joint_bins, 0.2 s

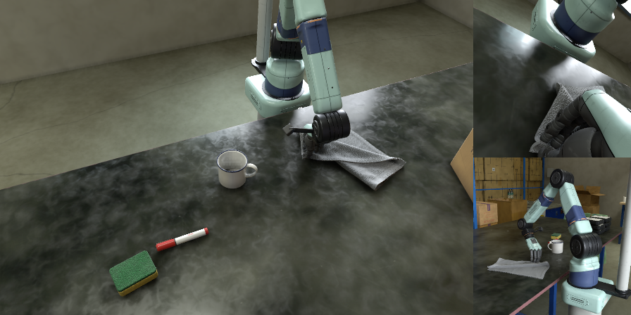R joints 28 37 17 102 -3 79 -167, 372 -97 17, 0 0 -100, -92 39 0, 5, tips 15 35 125, 21 54 126, 4 56 125, -13 57 122, -28 60 109. Camera 1011 -604 803, -64 27 -72, 38 92 0

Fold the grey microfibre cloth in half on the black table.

128 127 128 129 128 127 128 1 128 130 128 128 125 128 128 125 128 128 126 128 128 126 128
